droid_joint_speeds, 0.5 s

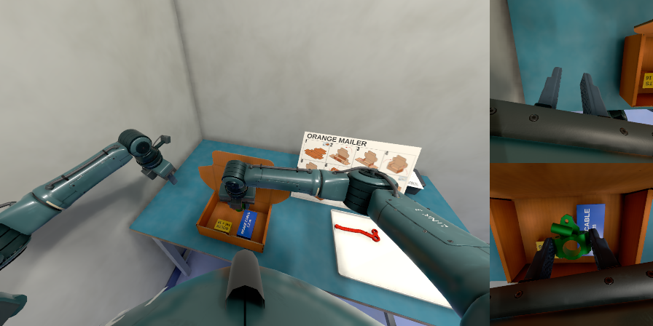R joints 67 10 -89 88 56 -85 85, 453 21 117, 20 -2 -98, -10 -99 0, 47. L joints 49 48 -49 94 60 -85 3, 530 281 173, 25 -7 -97, -51 -86 -7, 28. Torso joints 455. Base. Head 0 42. Camera 113 0 629, 74 0 -67, 0 -100 0

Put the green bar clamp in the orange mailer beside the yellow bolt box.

[-0.22, -0.43, -0.07, -0.82, -0.15, 0.28, 0.04, 0.65, 0.00, 0.00, 0.00, 0.00, 0.00, 0.00, 0.00, 0.75, -0.001, 0.000, 0.000, 0.000, 0.00, 0.00]
